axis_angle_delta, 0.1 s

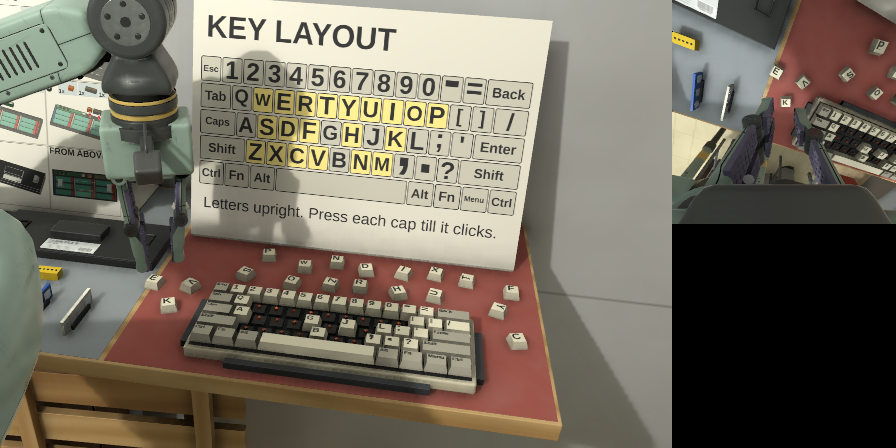R 537 -168 79, -1 0 -100, 18 -98 0, 24. Camera -89 -306 474, 86 -7 -50, -6 -100 4

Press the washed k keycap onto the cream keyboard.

position: 0.6 0.3 -0.1; rotation: 0.25 -0.96 0.14 0.4
